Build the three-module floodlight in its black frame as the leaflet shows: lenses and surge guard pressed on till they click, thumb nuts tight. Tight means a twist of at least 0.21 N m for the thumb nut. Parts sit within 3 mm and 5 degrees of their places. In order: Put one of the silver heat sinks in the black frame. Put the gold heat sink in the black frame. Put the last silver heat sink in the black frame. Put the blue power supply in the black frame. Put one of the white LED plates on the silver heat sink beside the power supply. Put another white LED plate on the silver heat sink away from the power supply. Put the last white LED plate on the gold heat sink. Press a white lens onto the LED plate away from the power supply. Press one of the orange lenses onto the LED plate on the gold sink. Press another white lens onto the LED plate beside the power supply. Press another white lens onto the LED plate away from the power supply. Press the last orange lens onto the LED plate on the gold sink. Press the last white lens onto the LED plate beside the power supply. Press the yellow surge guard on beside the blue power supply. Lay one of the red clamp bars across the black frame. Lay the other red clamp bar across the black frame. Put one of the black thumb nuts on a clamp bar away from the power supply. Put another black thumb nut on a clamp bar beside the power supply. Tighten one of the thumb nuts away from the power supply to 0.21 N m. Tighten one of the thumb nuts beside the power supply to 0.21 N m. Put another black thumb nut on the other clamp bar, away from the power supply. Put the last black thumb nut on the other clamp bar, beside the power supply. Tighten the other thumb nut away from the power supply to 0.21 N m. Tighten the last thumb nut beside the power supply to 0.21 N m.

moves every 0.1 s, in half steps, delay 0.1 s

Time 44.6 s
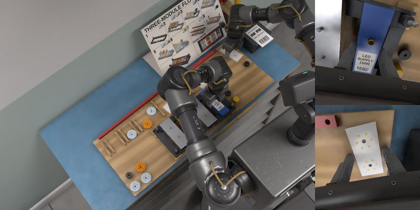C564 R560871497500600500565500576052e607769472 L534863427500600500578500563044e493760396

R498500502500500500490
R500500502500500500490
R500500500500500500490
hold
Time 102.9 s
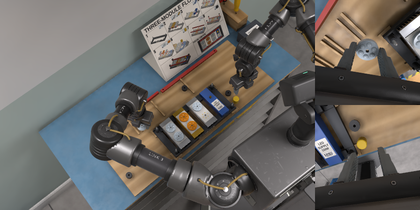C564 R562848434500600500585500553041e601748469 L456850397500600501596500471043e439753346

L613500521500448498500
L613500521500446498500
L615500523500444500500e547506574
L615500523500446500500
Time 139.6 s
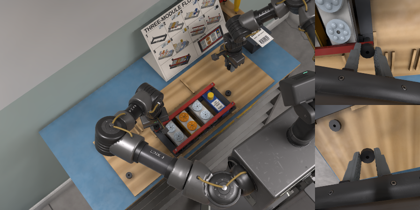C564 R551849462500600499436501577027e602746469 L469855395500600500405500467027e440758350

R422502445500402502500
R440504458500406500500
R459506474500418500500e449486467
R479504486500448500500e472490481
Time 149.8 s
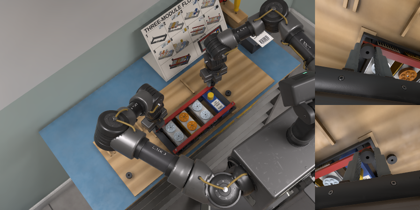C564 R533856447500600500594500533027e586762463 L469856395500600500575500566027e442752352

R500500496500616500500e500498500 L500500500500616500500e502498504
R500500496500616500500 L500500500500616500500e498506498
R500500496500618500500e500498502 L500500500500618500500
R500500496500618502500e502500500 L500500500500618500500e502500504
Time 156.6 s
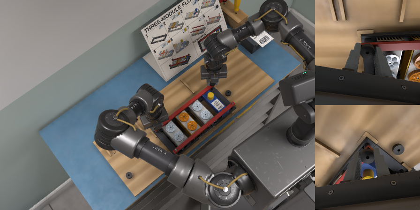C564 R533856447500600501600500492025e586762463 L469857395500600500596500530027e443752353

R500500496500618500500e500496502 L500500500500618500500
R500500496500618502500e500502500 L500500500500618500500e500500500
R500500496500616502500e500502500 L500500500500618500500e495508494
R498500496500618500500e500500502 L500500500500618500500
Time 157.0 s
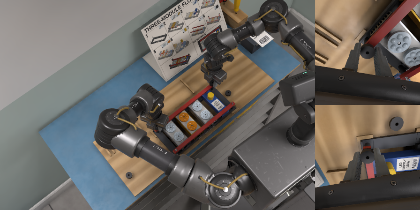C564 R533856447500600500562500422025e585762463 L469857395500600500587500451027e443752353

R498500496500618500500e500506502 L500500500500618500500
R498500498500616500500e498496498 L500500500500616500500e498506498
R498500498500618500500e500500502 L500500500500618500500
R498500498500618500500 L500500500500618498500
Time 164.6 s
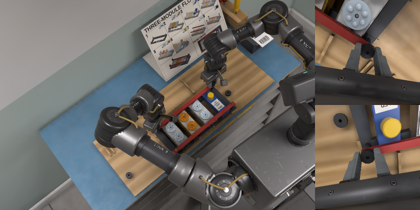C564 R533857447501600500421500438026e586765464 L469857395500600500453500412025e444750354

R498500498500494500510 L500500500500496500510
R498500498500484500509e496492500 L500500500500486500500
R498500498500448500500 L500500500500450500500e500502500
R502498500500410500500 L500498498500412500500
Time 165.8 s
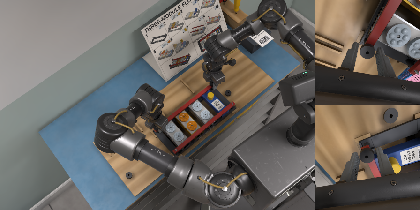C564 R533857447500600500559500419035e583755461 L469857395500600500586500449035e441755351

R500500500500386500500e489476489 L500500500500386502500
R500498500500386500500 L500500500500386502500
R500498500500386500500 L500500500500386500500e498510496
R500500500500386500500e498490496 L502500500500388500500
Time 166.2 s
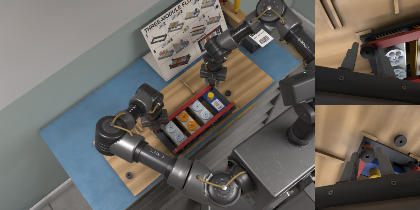C564 R533856447500600500599500486035e581750459 L469857395500600500597500525035e440759350

R500500500500386500500 L502500500500388500500
R502500500500388500500e502502502 L502500500500388500500
R500498500500388500500 L500500500500386500500
R500500500500386500500e504502504 L500500498500384500500
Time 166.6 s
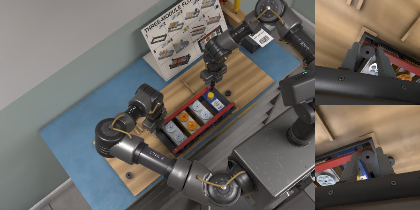C564 R533856447500600501579500561035e580748458 L469857395500600500550500586035e440761349

R500500500500386500500 L500500500500388500500
R500500500500386500500e504506504 L500498500500388500500e503492506
R500500500500386500500 L500500500500386500500
R502500500500386500500e504506504 L500498500500386500500e500496502
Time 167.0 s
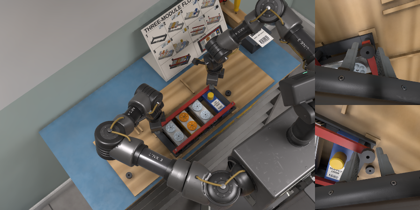C564 R533856447500600501511499599035e580748458 L469857395500600500473500596035e439763349

R502500500500388500500 L502500500500388500500
R500500498500386500500e502506504 L500500500500386500500e504492502
R498500500500386500500 L500500500500388500500
R500500500500386500500e502504502 L500500500500386500500e498498502
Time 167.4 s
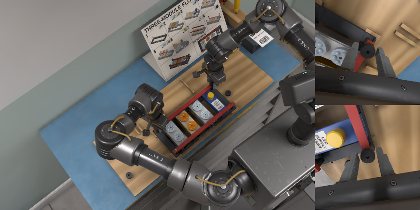C564 R533856447500600500436499577035e580748459 L469857395500600500412500547035e440763349

R500498500500386500500 L502500500500386500500
R502500498500396498465 L500498500500396500465
R500498500500436500500 L500498500500436500500
R500500500500484500500 L500502498500486498500
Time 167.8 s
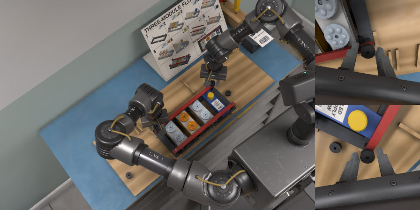C564 R533856447500600500401500510034e580747458 L469857396500600500404500472035e439764348

R500498500500544500500 L500500498500544500500
R500498500500588500500 L502500500500588500500e502488504
R500498500500610500500 L500500500500610500500
R500498500500614500500 L500500500500614500500
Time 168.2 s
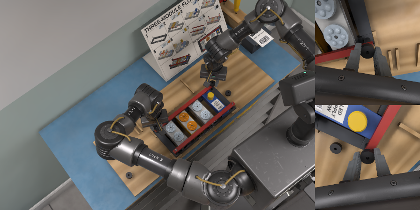C564 R533857447500600500404500529027e580749459 L469857395500600500400500491025e439764348

R500498500500614500500 L500500500500614500500e505482508
R502498500500614500500 L500500500500614500500
R502498500500614500500 L500500500500614500500
R502498500500614500500 L500500500500612500500
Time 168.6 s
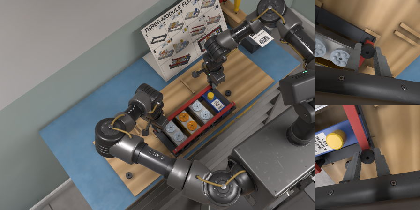C564 R533857447500600500455500589027e582754461 L469857395500600500425500566025e440760349

R502498498500614500500 L500500498500614500500e505482506
R502498498500614500500e511520509 L500500498500614500500
R502498498500612500500 L500500500500614500500
R502498498500612500500 L500500500500614500500
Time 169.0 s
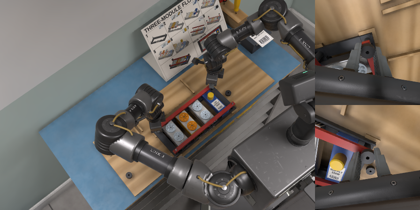C564 R533857447500600500523500597027e585759463 L469857395500600500484500599025e441757351

R502498496500614500500e507518505 L500500500500614500500
R502498496500614500500e500500500 L500500500500612500500
R502498496500616500500 L500500500500616500500e509482511
R500498498500614500500e498496498 L500500500500616500500
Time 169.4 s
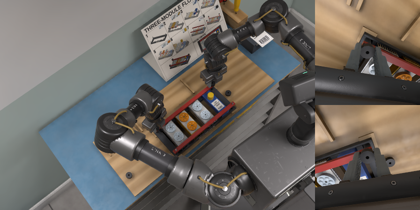C564 R533857447500600500590500543026e586762463 L469857395500600500567500574025e442755351

R500498500500614500500e500498502 L500500500500614500500
R500498500500614500500e498494498 L500500500500614500500e500502500
R500498498500616500500e500498502 L500500500500616500500
R500498498500616500500e502504504 L500500500500616500500
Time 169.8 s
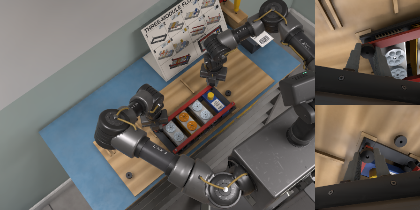C564 R533857447500600500594500466025e585762463 L469857395500600500600500504025e443752353

R500498498500616500500e500498500 L500500500500616500500e498502498
R500498498500616500500 L500500500500616500500
R500498498500616500500e500494502 L500500500500616500500
R502498498500610502500e504496504 L500500498500608500500
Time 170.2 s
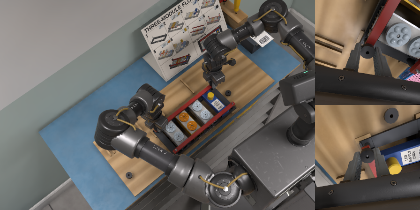C564 R533857447501600500542500409025e585763463 L469857395500600500572500431025e443752353

R502500498500572500500 L500500498500572500500
R502498498498532500500 L500500498500532500500
hold
hold
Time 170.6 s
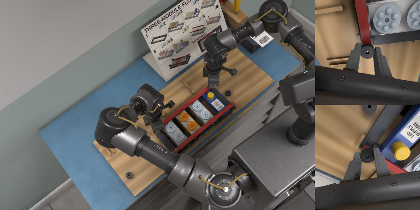C564 R533857447500600500492500400025e585762463 L469857395500600500530500405025e443750354

R502498498500502500513 L500500500500504500513
R502496498 L500498500
hold
R502494498 L502496498
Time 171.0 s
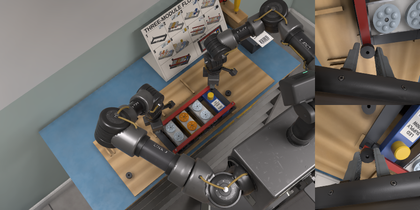C564 R533857447500600500491500400031e586763464 L469857395500600500529500404037e443750354

R502484500 L502480498
R504472500500496500500e502464500 L498464496500496500500
R510470497500472500500e500448496 L484454475500476500500e484476459
R515478492500444500500e504454498 L469456449500450500503e471480432
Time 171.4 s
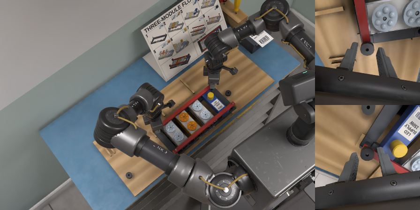C564 R533853447500600500491500400038e586759464 L469853395500600500529500404038e443747352

R517488490500420500503e506470499 L457472428500424500500e463492413
R517492492500404500500 L452486422500404500500e460512403
R518498494500398498500 L452500422500396500500e462532401
R518500496500396498500 L455502426500394500500e471530406
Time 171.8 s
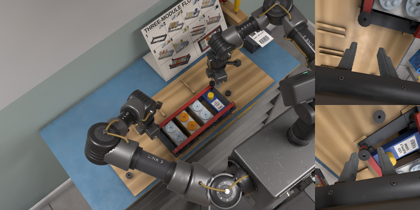C564 R536850445500600500541500409039e587752463 L461847383500600500570500429041e436746337

R518500494500396500500 L457500430500394500500e479516412
R520500494500396500500 L457500428500396500500e485510413
R518498494498396500500 L455502426498396500500
R518500494498398500500 L454508424498394500500
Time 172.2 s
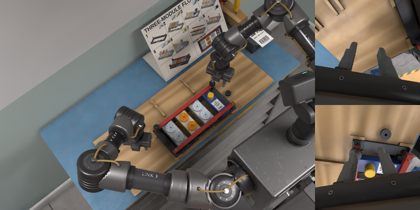C564 R540850444500600500591500459041e588747463 L452847368500600501600500495041e431750317

R516500494500398500500 L455518426500394500500
R516500496500396500500e499478494 L457528430500398500500
R514500495500396500500e497478492 L464544437500422500500
R514502495500398500500e502486498 L471556451500450500500
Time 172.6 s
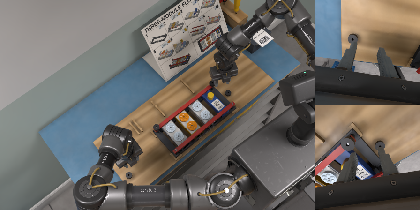C564 R543850443500600500595500531041e588744462 L442850353500600501577499564041e430756299

R514504497500398500500e511504507 L481556470498476500500e500536478
R514504497498396500500e511504507 L491544487
R514506497498398500500e506502503 L500524500500500502500
R516506496500396500500e509506507 L500508502
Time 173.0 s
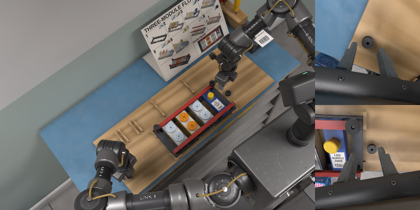C564 R546851442500600500551500586041e589743463 L438861346501600500560500580041e430762294

R516508494500398500500
R516512494500406500500
R518526494500438500500e507526509
R520540494e514548517
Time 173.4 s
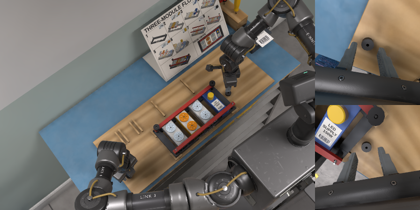C564 R549853441500600500483500599041e590744463 L438862346500600500560500580041e430763294

R516546496
R510538499
R504522500
hold
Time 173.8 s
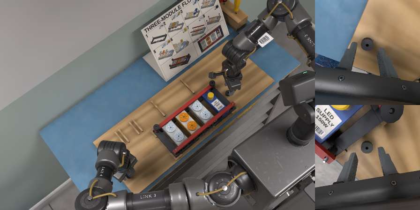C564 R552861441500600500473500596041e592752466 L438862346500600500560500580041e430763294

hold
hold
R500500500
R498508500500498502500 L500506500500498500500
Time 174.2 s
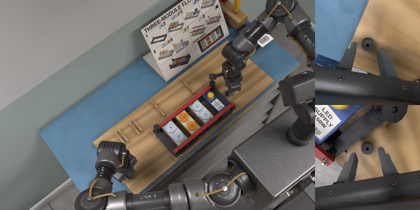C564 R552862440501600500473500596041e592753466 L438862346500600500560500580041e430763294

R496522498e507536507 L500520500500496500500
R498532500498498500500e507548507 L500530500
R500534500e505542506 L502532500
R500526502 L500524502
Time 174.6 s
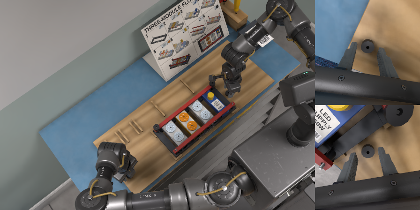C564 R551866440500600500472500596041e592759467 L438866346500600500559500581041e430764295

R500516498 L500516498
R500504498502500502460 L500506500500500500460
R500502498 L502502498
R502502500500500500500
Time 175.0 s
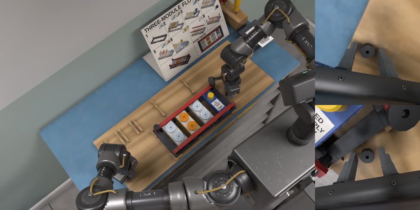C564 R551869440500600500472500596041e592762467 L438869346500600500559500581041e430766296

hold
L500500502
hold
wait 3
R500482500 L500482500
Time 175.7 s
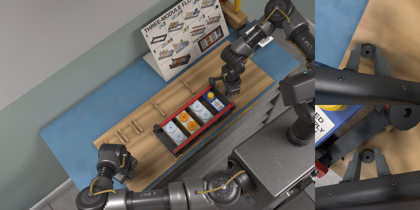C564 R551869440500600500472500596027e592762467 L438869346500600500559500581025e430766296

R500462498 L500462500
R501440488 L506432501
R504434476500494500500 L515414507500494498500
R503444472500464500500 L534414517498472500500
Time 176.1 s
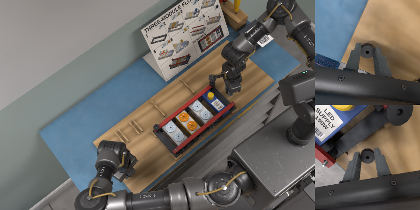C564 R551861439499600500472500596027e593757467 L439860347500600501559500581025e430763294

R503466474500428500500 L553432527498444500500
R502480476500404500500e485468487 L568454536498420500500
R502484478500398500500 L572472539500406498500e498478562
R502486478500394500500 L578484539500398498500e499480574
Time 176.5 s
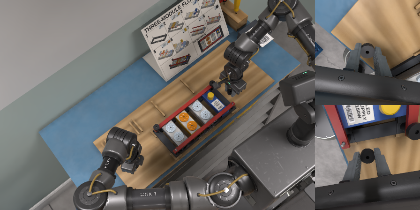C564 R552854433499600500428500569027e591749465 L449847352499600500520500598025e430757298

R502488476500394500500 L580492538500398498500e502486582
R503490474500394500500 L580498538500402500500e505492590
R503490472500396500500 L578500541500402500500
R503492470500408500500 L583502542500404498500
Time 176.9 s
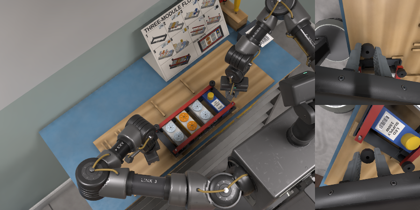C564 R552851428499600500400499502027e588745462 L465846360499600500452500588025e431754315

R503494472500424500500 L591504545500402498500
R502496480500454500500 L589508544500400500500e534498619
L580514538500402500500e537502607
R500500500500498500500 L557518529500424498500
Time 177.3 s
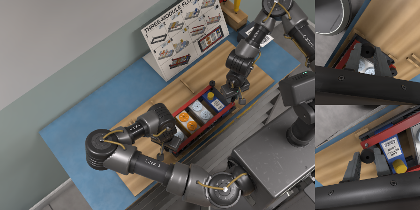C564 R553851423500600500409499458027e585743460 L483847368499600500407500538025e435754337

L536520517500448498500
L515514507500472500500
hold
L500500500
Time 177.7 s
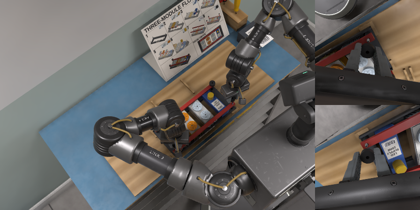C564 R552850423500600500409500458027e584743460 L489851372500600499400500506025e440756349

hold
hold
R505508493 L501508492
R509514485500498498500 L501514486502502500500
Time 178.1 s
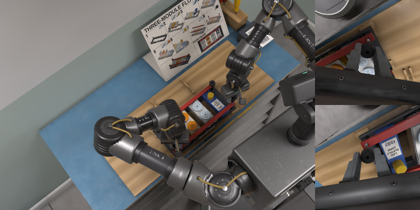C564 R553851423500600500409499458027e584743460 L490850372500600500400500506025e440756349

R509516487 L501518486
R503516492 L499516492
R502516498 L500516498
R502516500 L500514500
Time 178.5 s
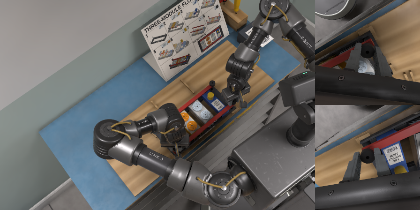C564 R554853421500600500409500457027e583746460 L489854369500600500400500507025e439759348

hold
R502504500 L500502500
hold
hold
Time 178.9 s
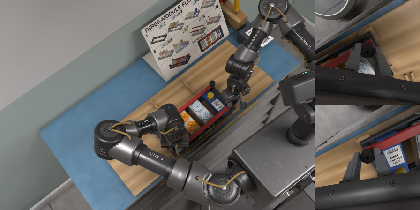C564 R554855421500600499410500457027e582748460 L489855370500600500400500507025e439761348

R502502500500544500500e498500498 L500502500500544500500
R502502500500588500500 L500502500500588500500
R502502500500612498500 L500502500500612500500
R502502500500612498500 L500502500500612500500e500502500
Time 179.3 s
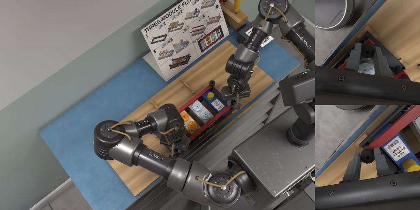C564 R554855421500600500400500494027e582748460 L489855370500600500410500544025e439761348

R502502500500612500500 L500502500500612500500
R504502500500614500500 L502502500500614500500
R504502500500614498500e500508500 L502502500500614500500
R504502500500614498500 L502502500500614500500e502500504
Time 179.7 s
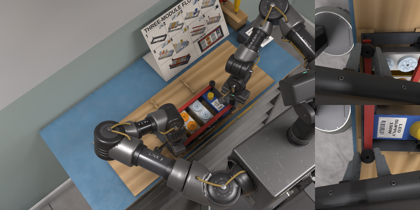C564 R553855421499600500425500567027e583750461 L489855370500600500468500595025e439762347

R504502500500614500500 L502502500500614500500
R504502500500614500500 L502502498500614500500
R504502500498614498500 L502502498500614500500
R506502497498614498500e502508502 L502502498500614500500e505488506
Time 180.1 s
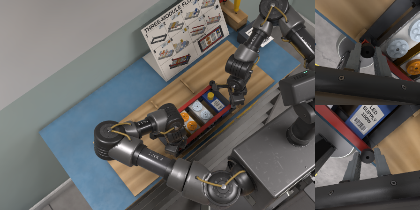C564 R553855421499600500494500600027e584751462 L489855370500600500545500589025e439762348

R506502497500614500500 L502502498500614500500e507478511
R506502497500614500500 L500502498500612500500
R506502497498614498500 L500502498500612500500
R504502498498614498500 L500502498500614500500
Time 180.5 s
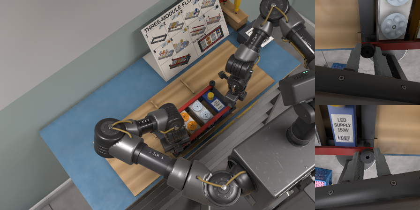C564 R553855422499600501567500574027e585753462 L489855370500600500595500531025e440760349

R504502496498614498500e502508502 L500502498500614500500e500502502
R504502496498614500500 L500502498500614500500
R504502496498614500500 L500502498500614500500
R504502496498614500500 L500502498500614500500
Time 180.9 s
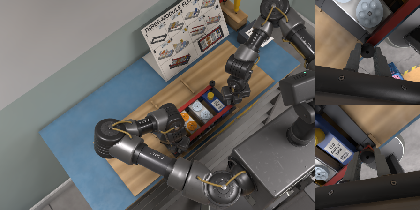C564 R554856422499600501599501515027e585754463 L489856370500600500593500463025e440760348

R504502496498614500500e502508502 L500502498500614500500e502500502
R502502496498614500500 L500502498500612500500
R502502496498614500500 L500502500500614500500
R502502496498614500500 L500502500500612500500
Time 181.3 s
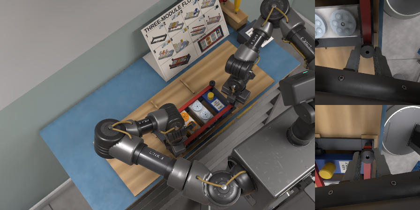C564 R554856422500600501574501432027e585756463 L490856370500600500529500404025e439760348

R502502496498614500500e504506504 L500502500500614500500
R502502498498614500500 L500502500500614500500
R502502498500614500500 L500502500500614500500e500500500
R502502498500608500500 L500502500500606500500
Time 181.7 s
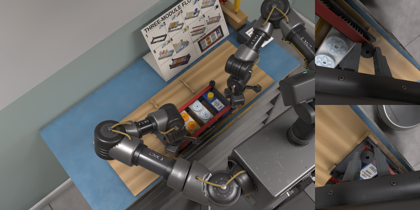C564 R554856421500600500504500400027e586757463 L490856370500600500452500412025e439762348

R500502498498570500500 L500502500500568500500
L500502500500528500500
R500502498500506500500
hold
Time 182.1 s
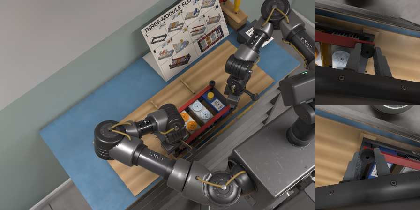C564 R554856421500600500464500407027e587759464 L489856370500600500421500439025e439762348

hold
hold
R502502498500496500510 L500502500500494500510
R502502498500486500508 L500502500500484500500
R500502500500448500500 L500502500500448500500
